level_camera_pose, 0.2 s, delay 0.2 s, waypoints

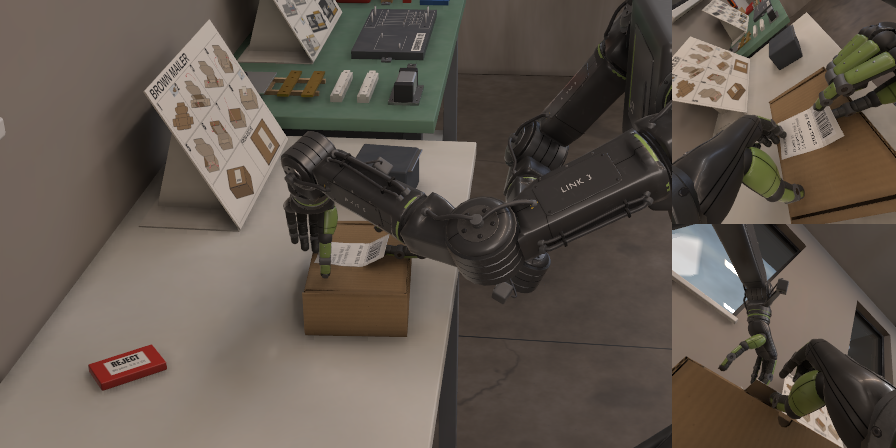R 48 813 1546, -95 26 17, -26 -97 4, 15, tips 15 24 125, 15 63 125, 7 44 72, -10 41 64, -21 40 58. L -49 831 1520, 1 100 -7, 7 -7 -100, 75, tips 15 -1 124, 22 -93 126, 5 -90 125, -12 -92 122, -28 -92 108. Base. Camera 1724, -2 45 89, 100 4 0
R512703637405526517474403504015t500500500i500500500m500500500r500500500l500500500 L488708630501600493507493400075t500500500i500500500m500500500r500500500l500500500 B500500500

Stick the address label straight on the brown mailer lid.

R517703636405526516474403503001t499515497i499500500m500500502r500500501l501500500 L493703628501600491508491401076i499501500m500498501l499499499
